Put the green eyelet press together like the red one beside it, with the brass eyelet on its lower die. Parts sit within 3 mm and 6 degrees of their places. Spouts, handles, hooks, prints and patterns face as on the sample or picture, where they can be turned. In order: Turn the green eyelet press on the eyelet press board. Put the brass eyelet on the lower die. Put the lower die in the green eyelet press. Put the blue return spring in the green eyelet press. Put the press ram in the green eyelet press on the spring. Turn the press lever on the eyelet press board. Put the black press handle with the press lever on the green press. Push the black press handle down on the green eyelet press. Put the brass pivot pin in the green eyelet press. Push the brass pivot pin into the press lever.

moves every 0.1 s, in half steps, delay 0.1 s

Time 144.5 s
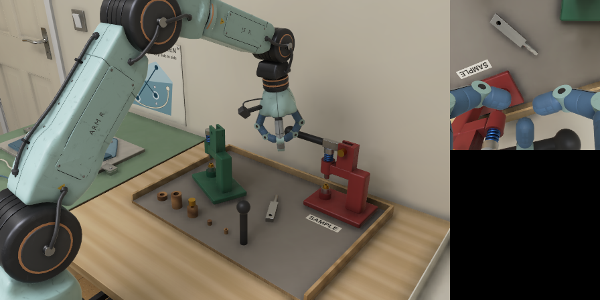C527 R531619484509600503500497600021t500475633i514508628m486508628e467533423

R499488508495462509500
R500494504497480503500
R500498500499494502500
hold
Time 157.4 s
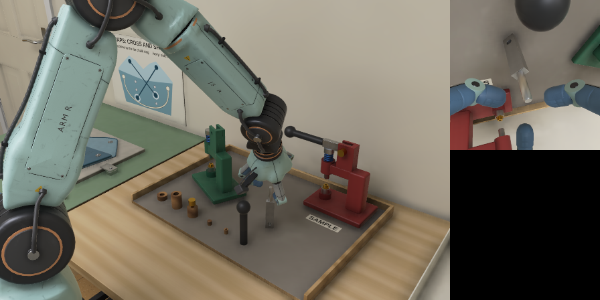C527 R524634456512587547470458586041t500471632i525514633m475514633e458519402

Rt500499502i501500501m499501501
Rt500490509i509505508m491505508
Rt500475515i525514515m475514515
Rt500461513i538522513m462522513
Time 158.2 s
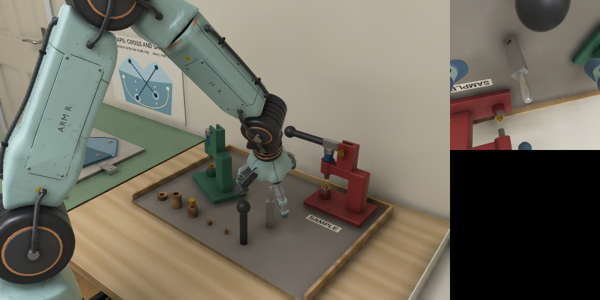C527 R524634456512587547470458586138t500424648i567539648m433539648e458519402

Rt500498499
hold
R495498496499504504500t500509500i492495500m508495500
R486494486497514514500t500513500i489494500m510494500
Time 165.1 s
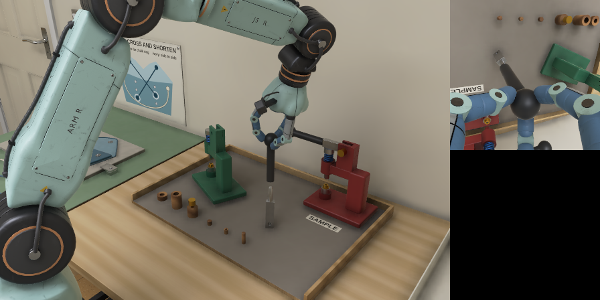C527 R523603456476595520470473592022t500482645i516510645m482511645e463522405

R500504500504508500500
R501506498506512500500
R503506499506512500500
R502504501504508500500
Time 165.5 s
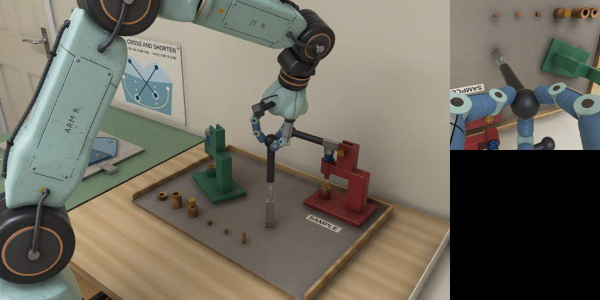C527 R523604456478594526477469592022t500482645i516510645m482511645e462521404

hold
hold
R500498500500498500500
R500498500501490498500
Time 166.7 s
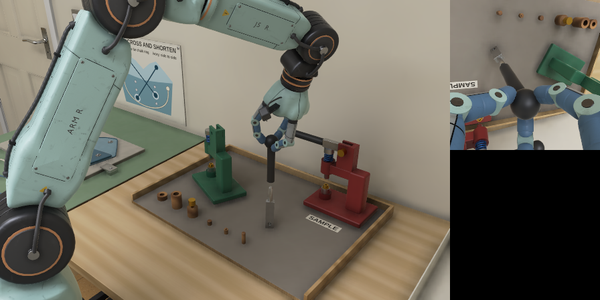C527 R523605457475594524465468588022t500482645i516510645m482511645e464522405

R500516500
R500514500i457477457
hold
hold
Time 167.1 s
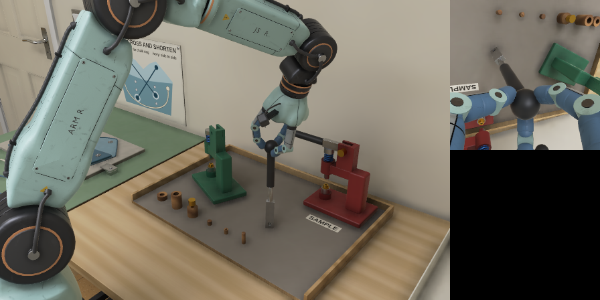C527 R523608457476594525466468588022t500482645i516510645m482511645e464523405

hold
R500502500
R500506500
R500510500
R500512500
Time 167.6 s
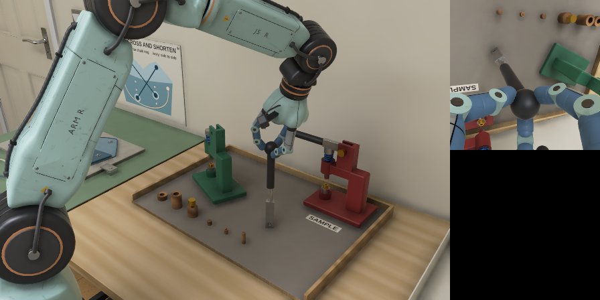C527 R523609457476594525466468588022t500482645i516510645m482511645e464523405

R502508501
R502508501
R500500500
hold
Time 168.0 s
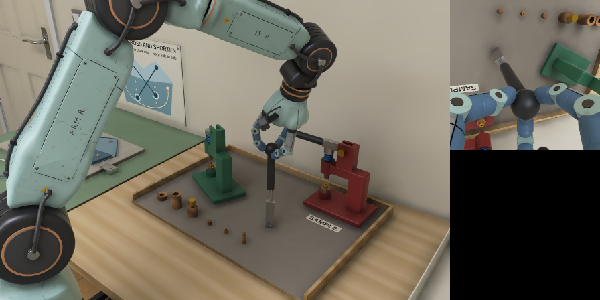C527 R523610457476594525466468588022t500482644i515510645m482511645e465523405

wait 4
R500508500
R500518500
R500524500t500533477
R500528500
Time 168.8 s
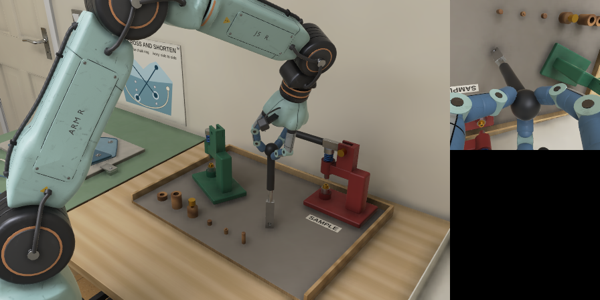C527 R523611457476594525466468588022t500483644i515511645m482511645e465523405

R500534500
R500538500t500533476i459474458m542475460
R500538500
R502538501
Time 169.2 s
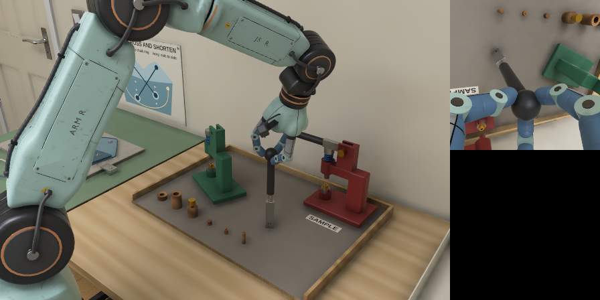C527 R523614457476594525466467588022t500483644i516511645m482512645e466524406

R503538499
R503538499
R503538499
R504538500
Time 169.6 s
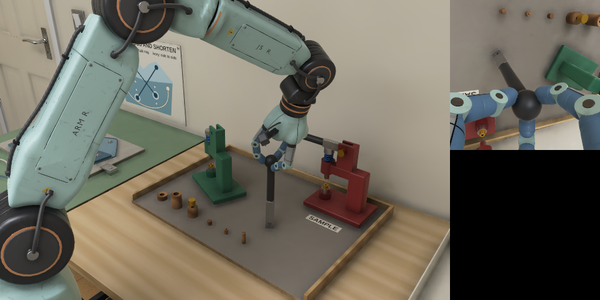C527 R523618457476594525466467588022t500483643i516511645m483513645e467525407

R505542498
R505548498t500531479i457474460
R503546499
hold
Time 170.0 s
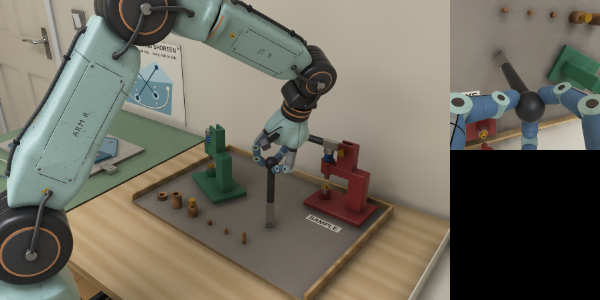C527 R524620456476593526466466588023t500487641i518514645m484516644e468525407

Ri456471459m539470463
hold
R501536503
R499510502
R499480502
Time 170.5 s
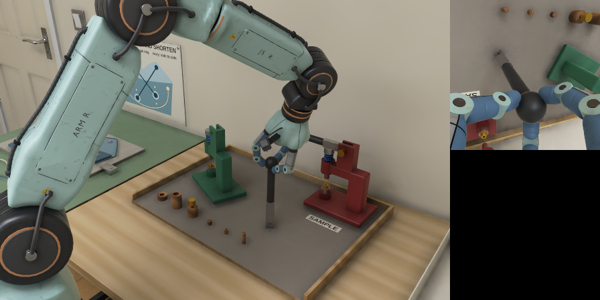C527 R524619456475593526466466588023t500486642i518512645m484516644e468525407

R499456504496502499500
R493438506498506493500t500531477i456475458
R483442517500516483500
R473448533502526473500
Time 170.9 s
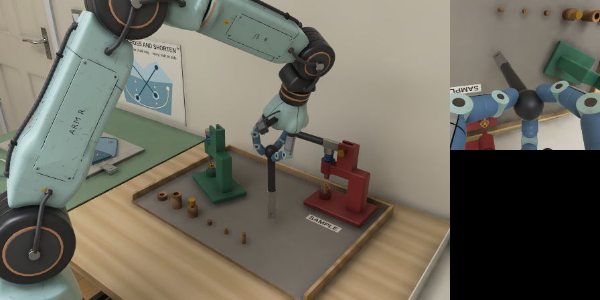C527 R523610457480595526469469590023t500485643i519510646m485515644e464523405

R466452541501530468500
R463454542501532468500
R462450544502534471500
R461448547503534475500
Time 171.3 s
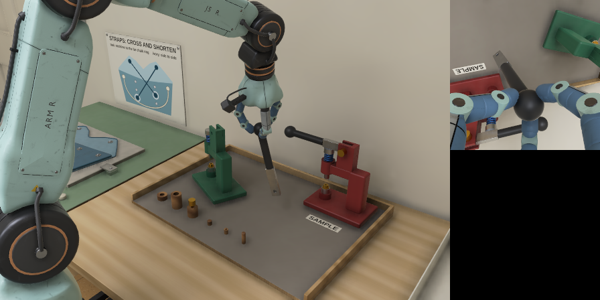C527 R516599467511595528486474596023t500485643i519510646m485515644e444513399

R462444552506534485500
R461444554508532496500
R461442554509530505500
R461444554511528511500
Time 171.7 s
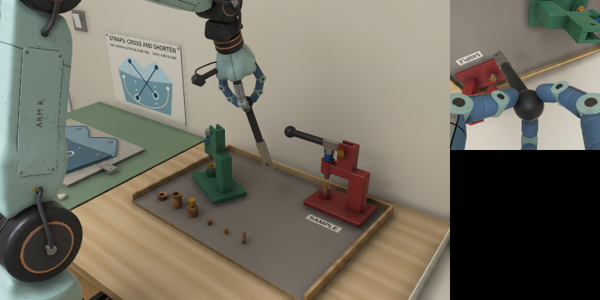C527 R507587479523593528507470595023t500485643i519510646m485515644e438512396

R461444554512528515500
R462444552510526519500t500532477i455476459m538470462
R462444552509526522500
R463444554508526524500
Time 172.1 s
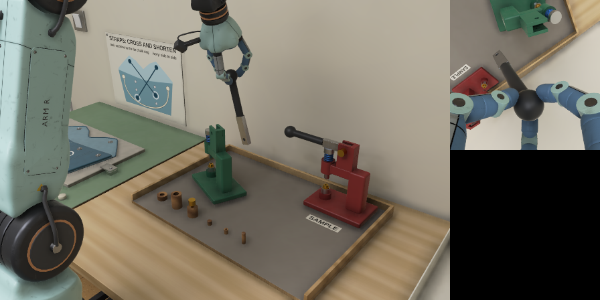C527 R500576489518594530528466590023t500485643i518511646m484515644e439512398

R463446553510524525500
R465452549509524522500
R475480533506516517500
R487510519505508510500
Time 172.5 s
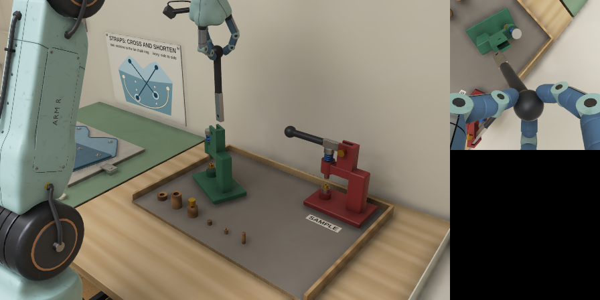C527 R492565500508594533550468581023t500485643i518511646m484515645e442515405

R495514507503504503500
hold
R500498500500500500500
hold
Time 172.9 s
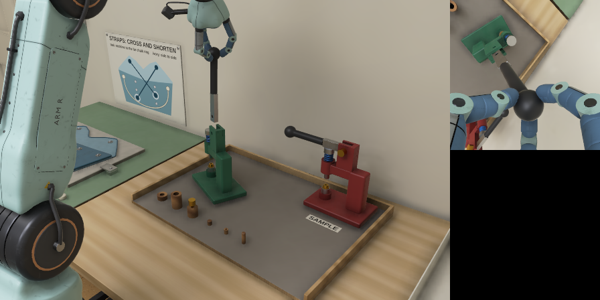C527 R491567502506594534553468579022t500485643i518511646m484515645e443515406

hold
hold
R498508499501504498500
R498516499503508497500
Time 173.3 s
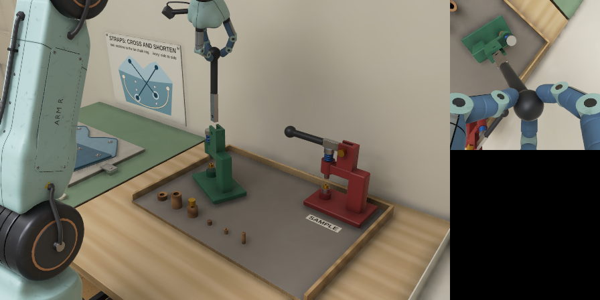C527 R491568502507594534553468578023t500485643i518511646m484515645e442515406

R498516499503508497500
R498514499501504496500
R500508500501502498500
hold
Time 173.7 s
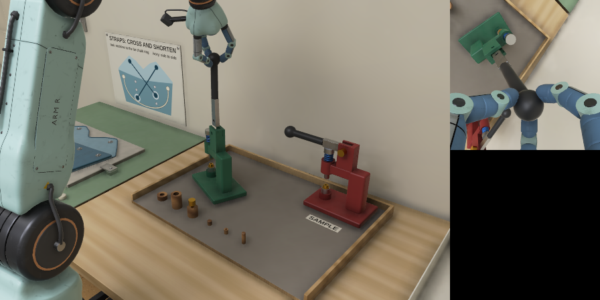C527 R490571502510593535556465576023t500485643i518511646m484515645e441515405

hold
R501500498
hold
hold
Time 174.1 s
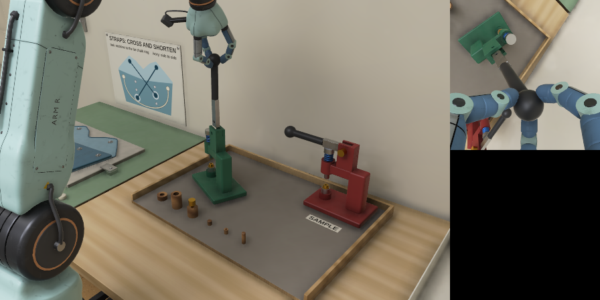C527 R491571502510593535556465575022t500485643i518511646m484515645e441515404

R500502500
R500504500
R500506500
R500508500
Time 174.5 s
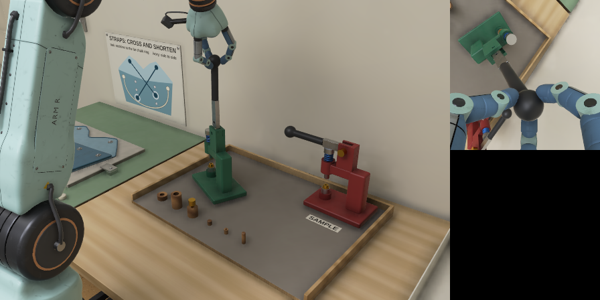C527 R491572502510593535556465575022t500485643i518511646m484515645e441515404

R500498500
hold
hold
hold
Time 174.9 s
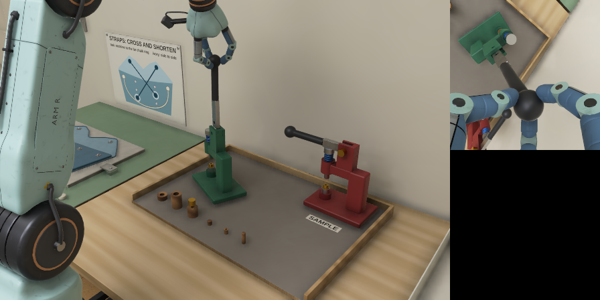C527 R491572502510593535556465575023t500485643i518511646m484515645e441515405

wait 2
R500500500
R498502499t500532476i455477459m539470461
R498506499
R500498500
hold
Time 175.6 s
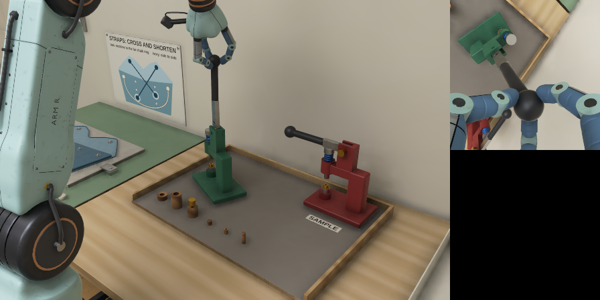C527 R491572502510593536556465575023t500485643i518511646m484515645e441514404

hold
hold
hold
hold
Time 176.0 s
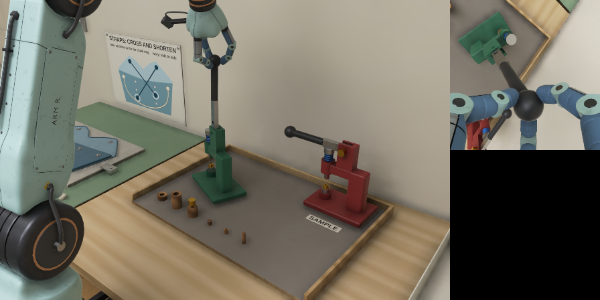C527 R491572502510593535556465575022t500485643i517512646m483514645e441515405

R500490500
R500482500
R500480500
R498484499500502500500
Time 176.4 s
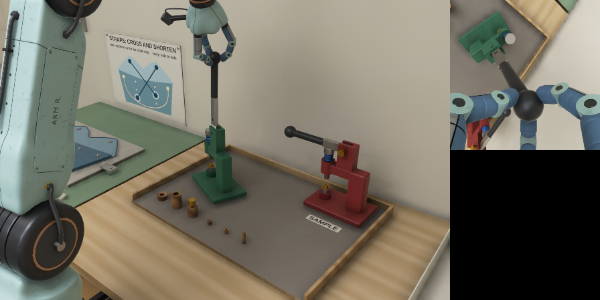C527 R491570502510593535556465575022t500485643i517512646m483514645e441515405

R500490500
hold
R501498498
Ri457475460m540471460
R498500499
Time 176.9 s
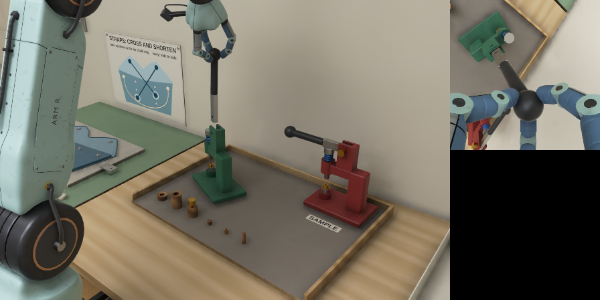C527 R491568502510593535556465575022t500485643i517512646m483514645e441515405

R498512499501498496500
R498522499500498494500
R500514500
R500504500
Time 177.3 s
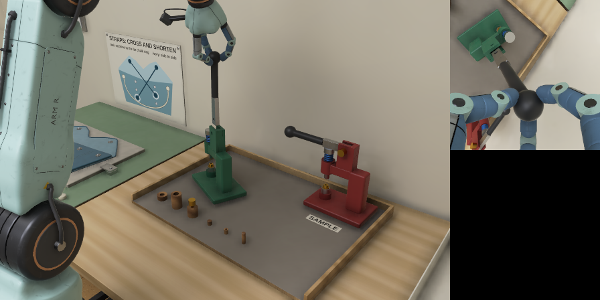C527 R491571502512593536555464575022t500485643i517511646m483514645e441514404

hold
hold
hold
R500502500
R500504500
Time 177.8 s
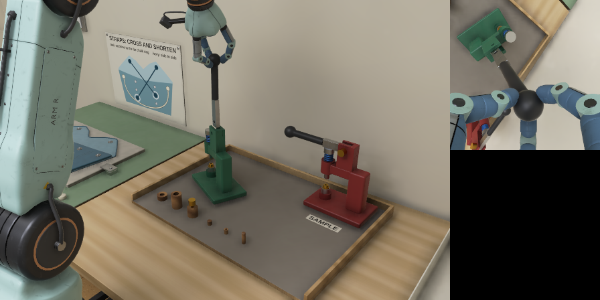C527 R491571502513593536555464575022t500485643i518511646m483514645e441514404

R500506500
R500508500
R500498500
hold
